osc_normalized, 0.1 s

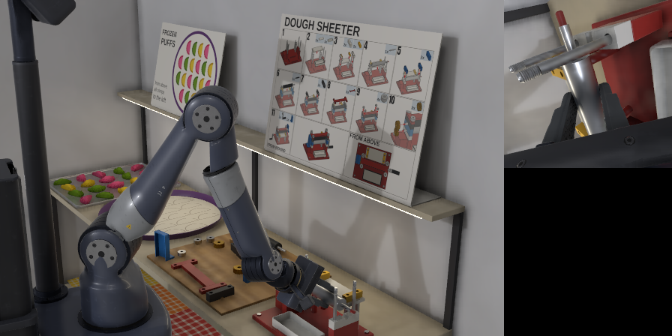R 516 -140 907, 80 15 -58, -57 -10 -82, 29. Base. Camera -227 -1352 1669, 40 87 -31, 91 -42 0

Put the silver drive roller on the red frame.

[0.000, 0.001, -0.013, 0.000, 0.000, 0.000, 0.63, 0.000, 0.000, 0.000]
